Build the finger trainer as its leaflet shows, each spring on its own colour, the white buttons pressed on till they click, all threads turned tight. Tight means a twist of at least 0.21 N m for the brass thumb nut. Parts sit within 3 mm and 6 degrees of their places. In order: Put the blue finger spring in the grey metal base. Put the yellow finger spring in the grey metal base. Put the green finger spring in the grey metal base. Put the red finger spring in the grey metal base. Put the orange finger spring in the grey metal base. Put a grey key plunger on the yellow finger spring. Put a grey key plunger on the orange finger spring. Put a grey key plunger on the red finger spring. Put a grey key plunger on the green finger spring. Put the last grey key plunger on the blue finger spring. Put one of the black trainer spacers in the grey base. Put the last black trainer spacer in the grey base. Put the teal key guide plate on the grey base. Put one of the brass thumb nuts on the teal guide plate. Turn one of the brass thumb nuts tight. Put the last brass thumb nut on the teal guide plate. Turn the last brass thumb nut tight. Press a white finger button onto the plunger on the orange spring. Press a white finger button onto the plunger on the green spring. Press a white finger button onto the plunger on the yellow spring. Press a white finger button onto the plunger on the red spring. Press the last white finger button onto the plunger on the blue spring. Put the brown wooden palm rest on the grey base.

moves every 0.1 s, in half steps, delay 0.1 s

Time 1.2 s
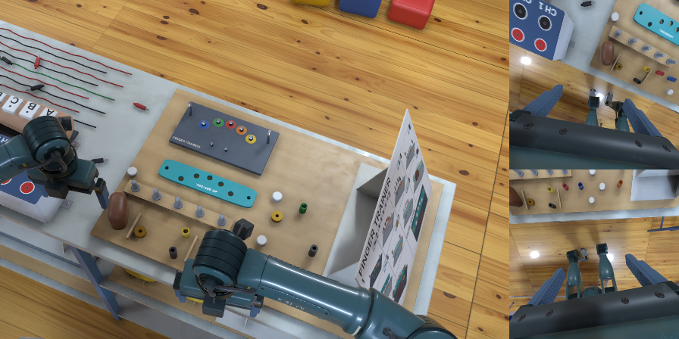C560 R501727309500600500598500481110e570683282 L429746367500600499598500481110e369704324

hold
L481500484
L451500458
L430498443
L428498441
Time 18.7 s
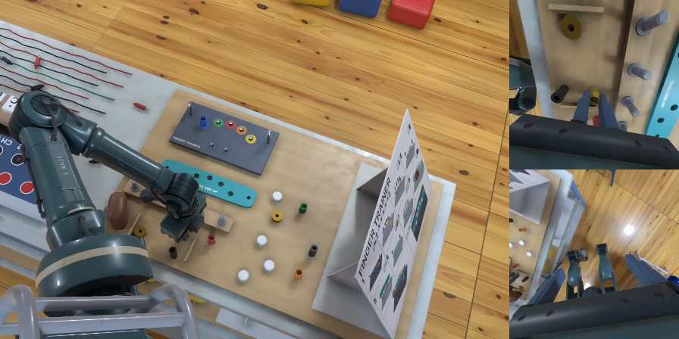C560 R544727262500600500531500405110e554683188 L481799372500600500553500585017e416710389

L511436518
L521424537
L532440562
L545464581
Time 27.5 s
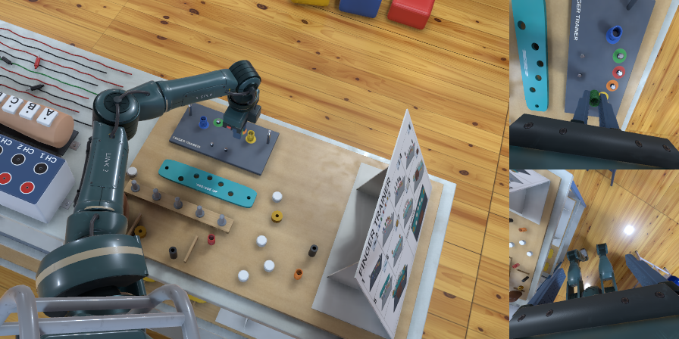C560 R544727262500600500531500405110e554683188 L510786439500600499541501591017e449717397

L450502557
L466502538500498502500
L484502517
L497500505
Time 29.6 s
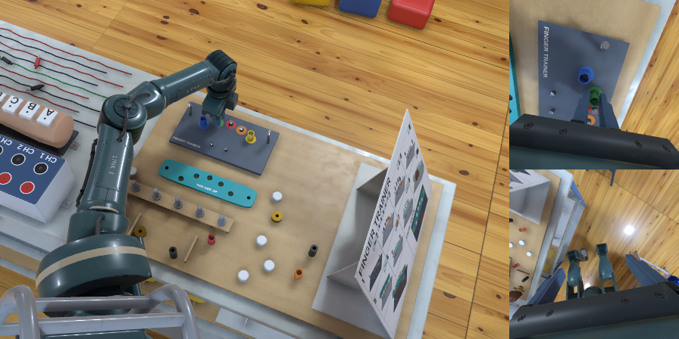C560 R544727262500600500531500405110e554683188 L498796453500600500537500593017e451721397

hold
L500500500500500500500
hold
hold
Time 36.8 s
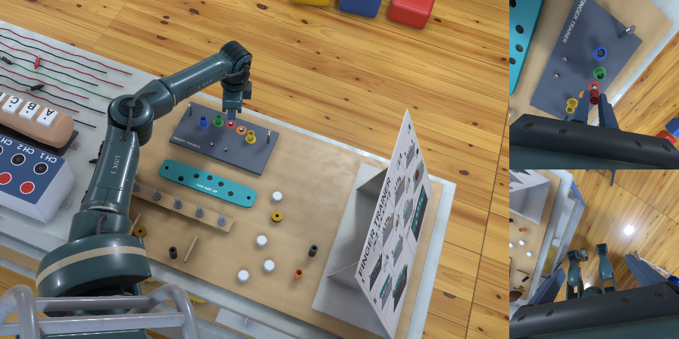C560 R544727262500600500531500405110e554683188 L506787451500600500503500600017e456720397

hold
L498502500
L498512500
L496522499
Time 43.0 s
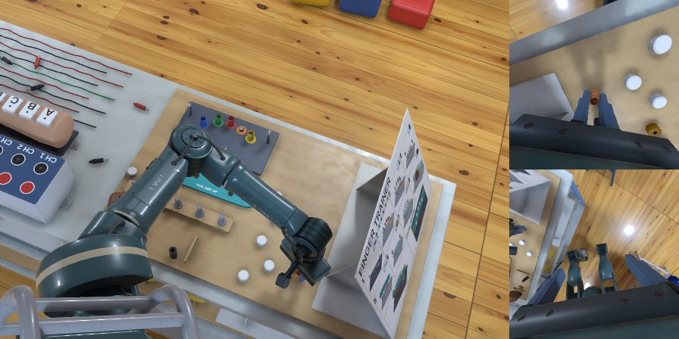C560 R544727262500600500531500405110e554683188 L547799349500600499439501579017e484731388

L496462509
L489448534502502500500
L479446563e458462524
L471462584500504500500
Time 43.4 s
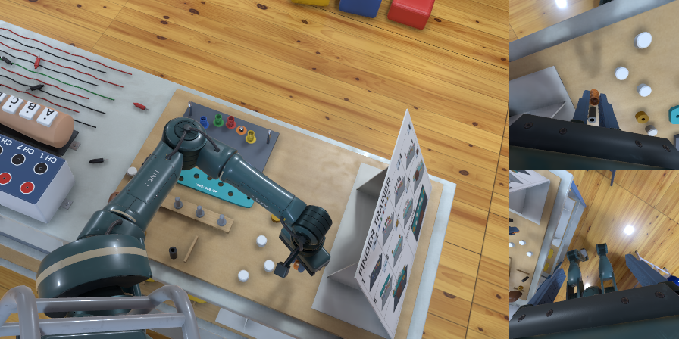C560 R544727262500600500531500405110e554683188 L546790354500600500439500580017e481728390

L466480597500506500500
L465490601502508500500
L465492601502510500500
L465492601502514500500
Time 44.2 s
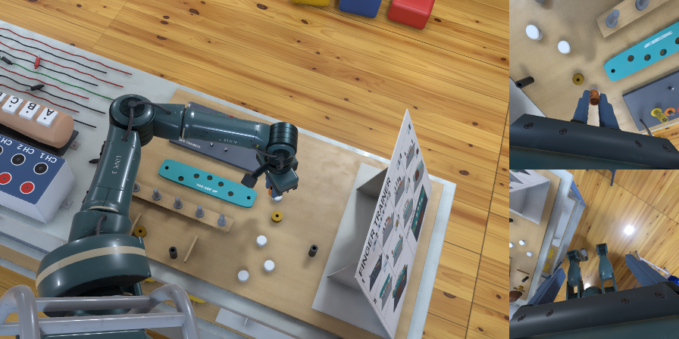C560 R544727262500600500531500405110e554683188 L531784397500600499456501590017e456720397

L465492601502532500500
L465492601502536500500
L465492603502540500500
L465492601502544500500
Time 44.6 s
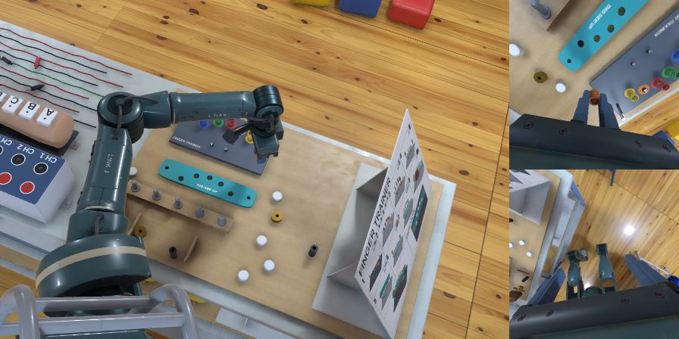C560 R544727262500600500531500405110e554683188 L523782419500600499480501598017e451719397

L465494601502548502500
L466504597502554502500
L470516590502556500500
L480528559502546500500
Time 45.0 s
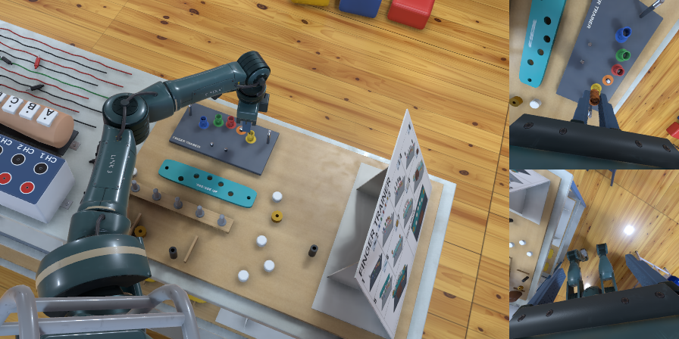C560 R544727262500600500531500405110e554683188 L515782441500600499518501598017e454719397

L492534527502532500500
L500522508502516500500
L502508502500506500500
L500500500
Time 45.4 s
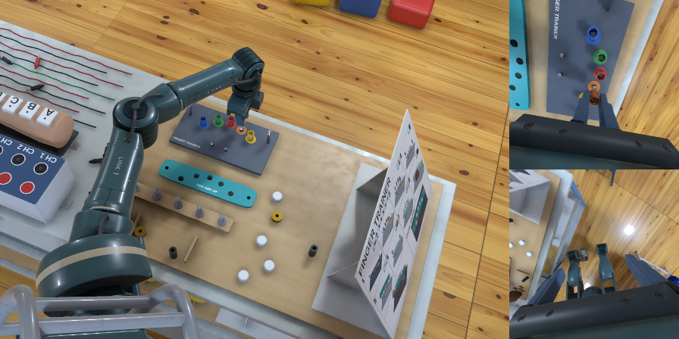C560 R544727262500600500531500405110e554683188 L513787447500600500537500593017e458722397

hold
L500502500
L500512498
L501520496e502498500
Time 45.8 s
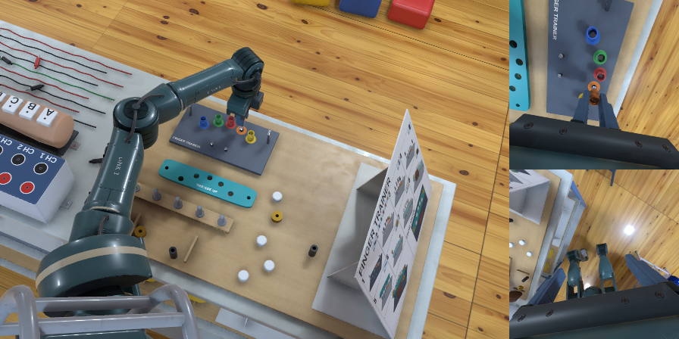C560 R544727262500600500531500405110e554683188 L513788447500600500538500593017e458722397

L498522498
L500518500
L500520500
L500520500
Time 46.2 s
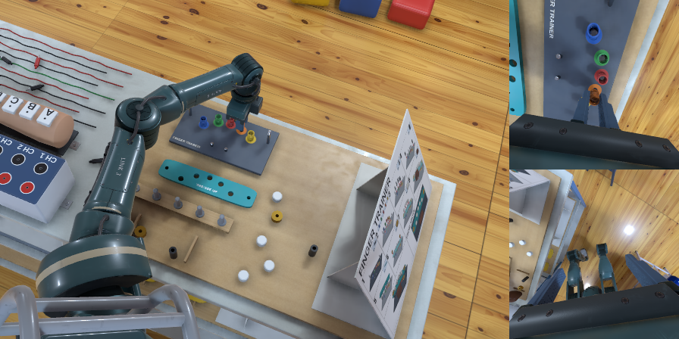C560 R544727262500600500531500405110e554683188 L513792447500600500538500593017e459722397

L500518500
L498518498
hold
hold
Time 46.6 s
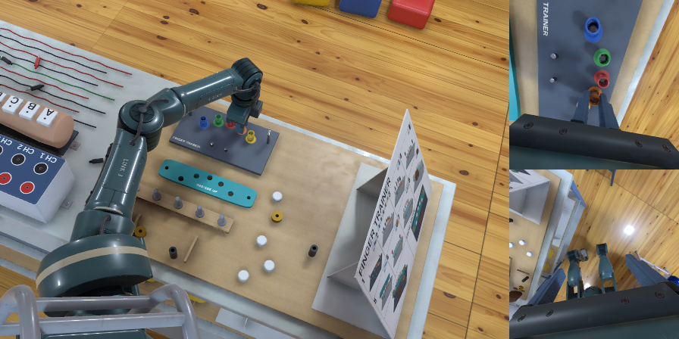C560 R544727262500600500531500405110e554683188 L513795447501600500538500593017e460724396

hold
L498502498500500502512
hold
hold
hold
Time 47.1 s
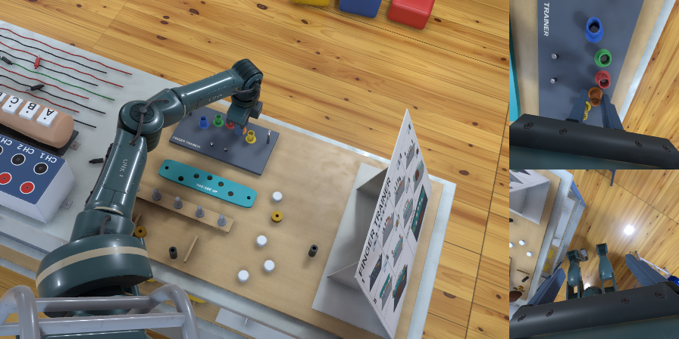C560 R544727262500600500531500405110e554683188 L513796447500600500538500593029e460724396

L500490502
L500472502
L500450492500500500503
L497430473
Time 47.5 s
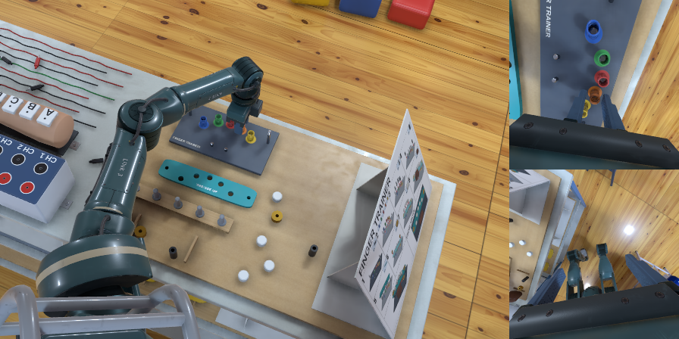C560 R544727262500600500531500405110e554683188 L513793447500600500538500593029e459723396

L492438447
L486472418
L484498399498500498500
L483506392
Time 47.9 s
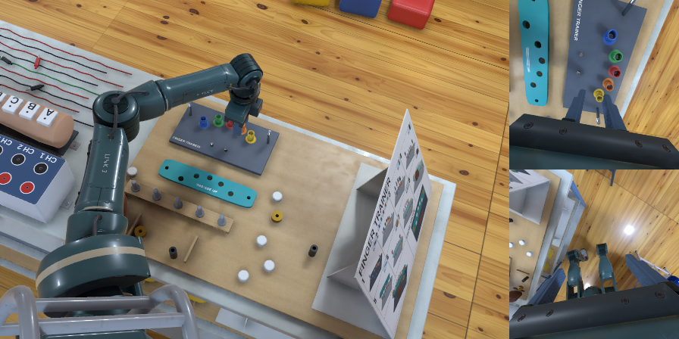C560 R544727262500600500531500405110e554683188 L511782436500600501538500593032e447718397

L483508391
L483510391
L483508392
L483508392
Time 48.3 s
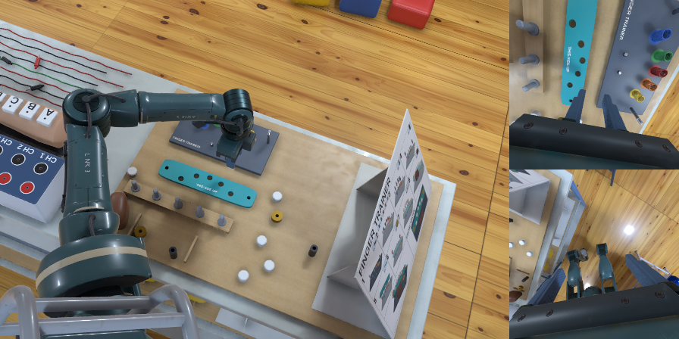C560 R544727262500600500531500405110e554683188 L508783412500600501538499593032e435716396

L483508392
L483510392
L486508409
L489504434496500499500
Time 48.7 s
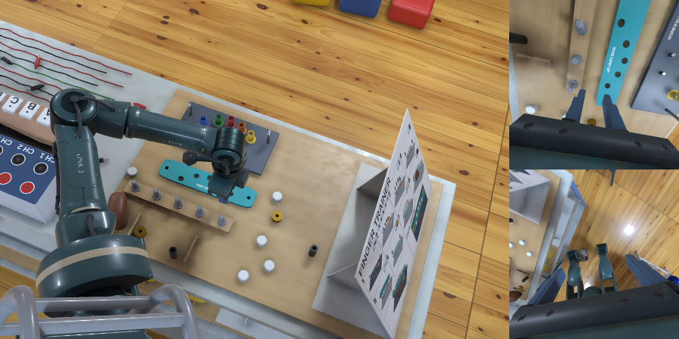C560 R544727262500600500531500405110e554683188 L504785389500600501538499593032e430714395

L493504462
L497502485
hold
hold
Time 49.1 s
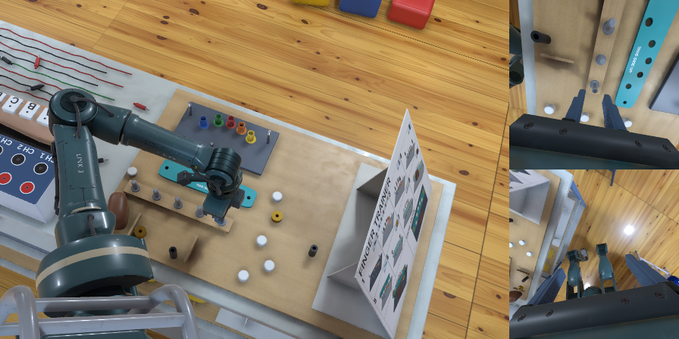C560 R544727262500600500531500405110e554683188 L502786380500600500538500593032e430714395

hold
L500522502
L497542504
L498548502
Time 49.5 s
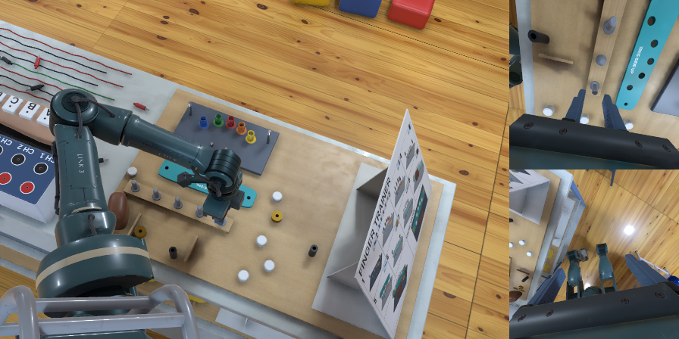C560 R544727262500600500531500405110e554683188 L502789380500600499538500593032e430715395

L500542500
L500528498
L500514500
hold
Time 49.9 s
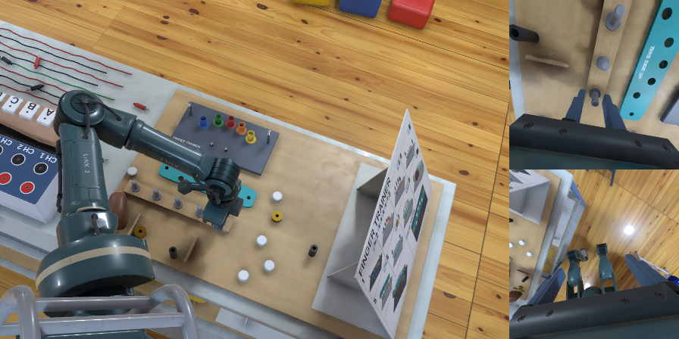C560 R544727262500600500531500405110e554683188 L502797380500600500538500593032e432716395

hold
L500500500500500500468
hold
hold
hold
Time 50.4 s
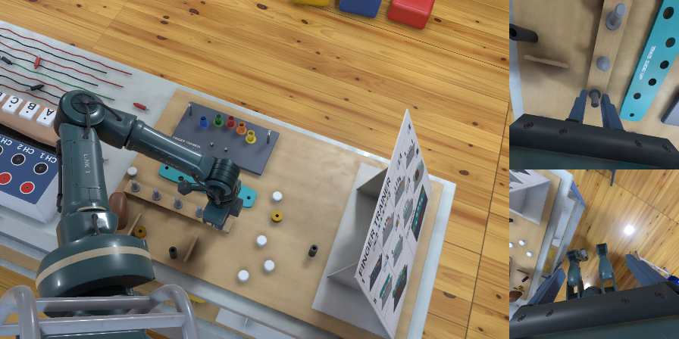C560 R544727262500600500531500405110e554683188 L502797380500600500538500593021e432716395

hold
hold
hold
hold
L500480502
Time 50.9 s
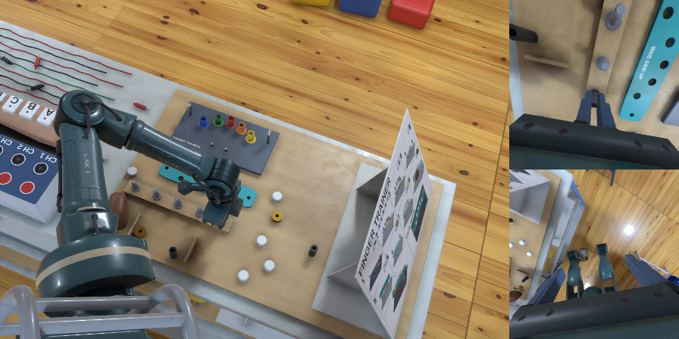C560 R544727262500600500531500405110e554683188 L502797380500600500537500593011e432716395

L501460506
L510444533
L519442565502500500500
L527458589
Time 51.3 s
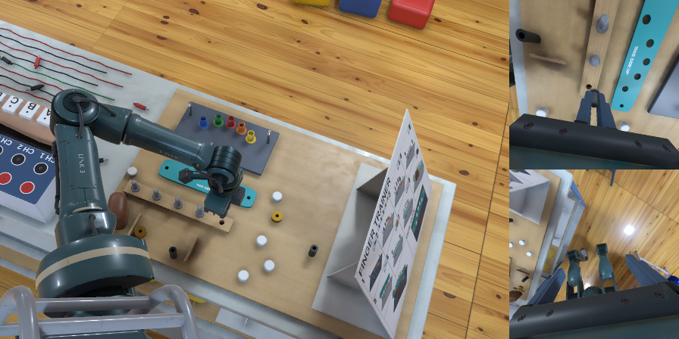C560 R544727262500600500531500405110e554683188 L503788385500600500538500593011e430715395

L531480600
L532492604
L531496608502500500500
L531498608e549508510
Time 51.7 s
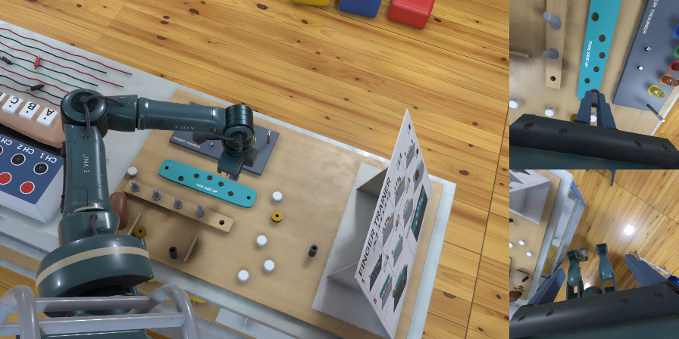C560 R544727262500600500531500405110e554683188 L510783407500600499538501593011e435716396

L531496608e558508508
L531496608e564510505
L530498602502500500500e575510503
L523498578
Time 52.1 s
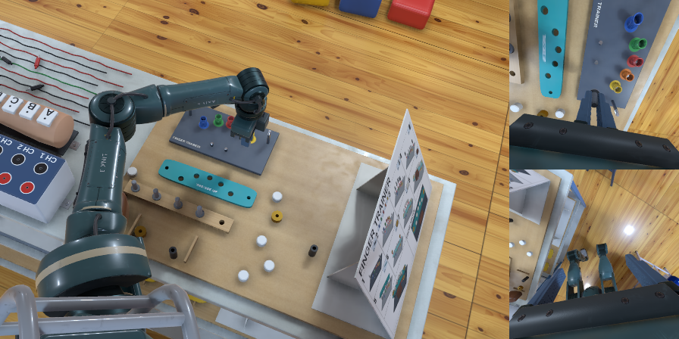C560 R544727262500600500531500405110e554683188 L517782430500600498538501593011e447718397

L516500552504500501500
L507500528
L502500509
hold
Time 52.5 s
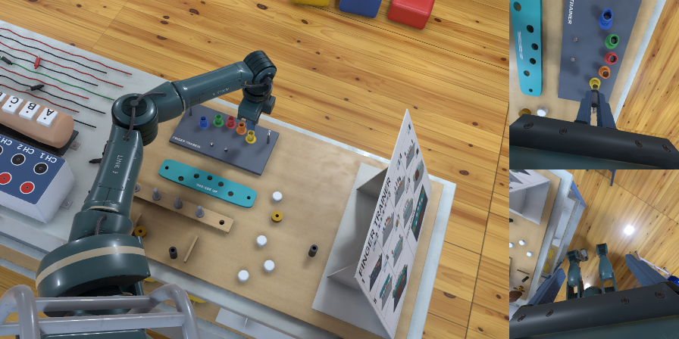C560 R544727262500600500531500405110e554683188 L520781440500600500538500593011e458719397

hold
L497512504
L495524505
L496526501
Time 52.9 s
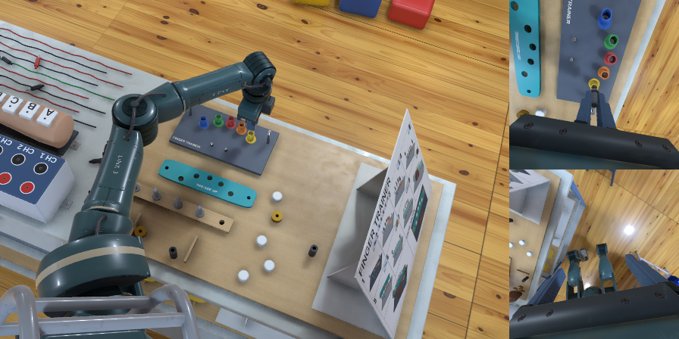C560 R544727262500600500531500405110e554683188 L519783441500600500537500593011e458720397

L500520500
L500518500
L500518500
L500514500
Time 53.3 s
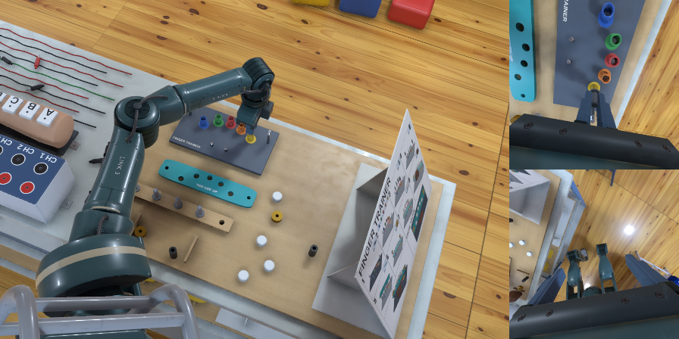C560 R544727262500600500531500405110e554683188 L519788441500600500538500593011e459721397

L500510500
hold
hold
hold
L498508500
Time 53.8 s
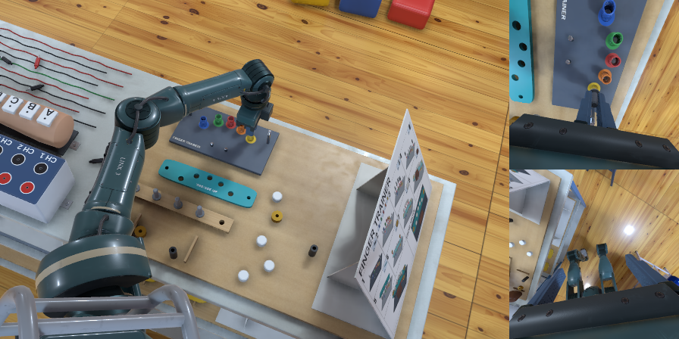C560 R544727262500600500531500405110e554683188 L519789441501600500537500593011e459722397

L498510500
hold
hold
L498510502500500502514
hold
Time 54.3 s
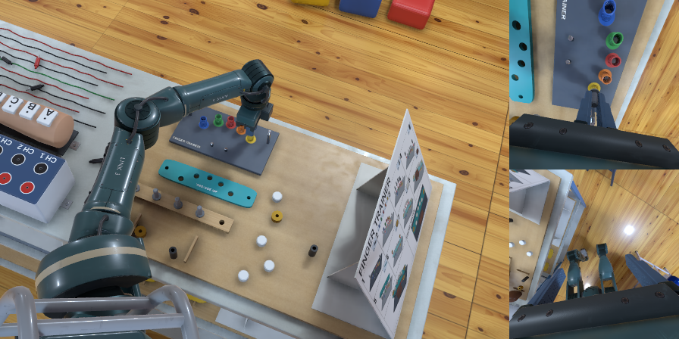C560 R544727262500600500531500405110e554683188 L519789440501600500537500593011e459722397

hold
hold
L502490498
L502474500
